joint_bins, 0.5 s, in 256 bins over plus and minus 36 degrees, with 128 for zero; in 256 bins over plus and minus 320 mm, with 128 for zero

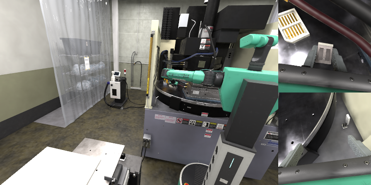R joints 19 44 -21 133 -148 81 38, 549 -248 1110, 70 17 -69, 16 -98 -8, 110. L joints 78 75 -96 78 -73 31 -24, 677 604 1044, 65 -17 -74, -26 -97 0, 35. Torso joints 784. Base. Camera -1020 323 1544, 83 43 -35, 47 -88 5

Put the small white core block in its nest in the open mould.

128 128 128 128 128 128 128 255 144 140 132 144 108 147 153 0 128 128 128 128
